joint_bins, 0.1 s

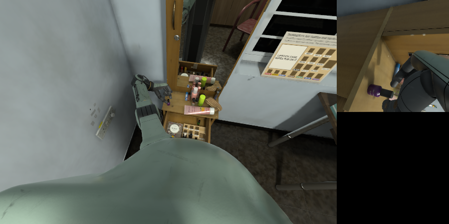R joints -32 45 33 -52 -90 43, 666 164 202, -31 -64 -70, 93 -37 -7, 18, tips 19 30 148, 20 82 150, 8 52 90, -14 48 79. Torso joints 591. Base. Camera 96 17 1005, 50 13 -86, 25 -97 0

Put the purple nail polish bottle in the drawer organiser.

128 129 127 128 128 129 38 128 128 128 128 128 128 128 128 128 128 128 128 128 128 128 128
